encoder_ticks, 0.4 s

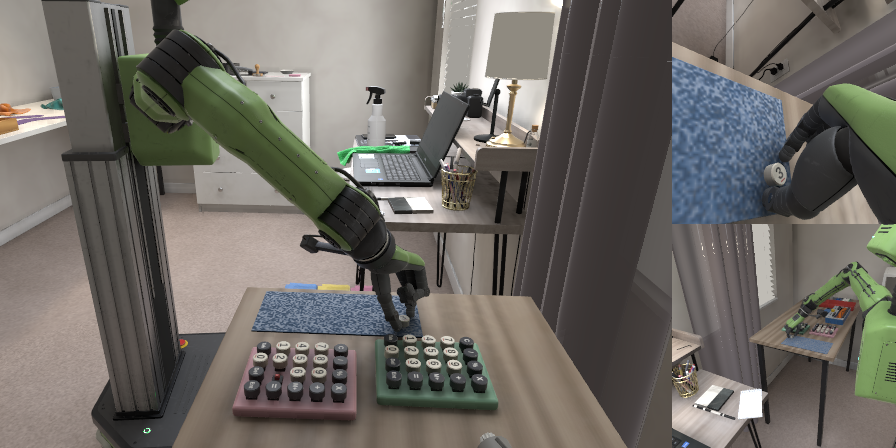R joints -46 112 80 30 64, 493 -503 19, 21 -18 -96, 64 77 0, 16, tips 15 25 125, 15 69 125, 6 43 74, -10 40 66. Torso joints 534. Base. Camera 336 -1140 434, 7 93 -37, 100 -7 1
1525,3326,2955,2395,2780,16,15,25,125,15,69,125,6,43,74,-10,40,66,534,0,0,2048

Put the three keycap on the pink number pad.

1525,3323,2955,2395,2779,6,15,32,125,15,60,126,6,43,74,-10,40,65,534,0,0,2048
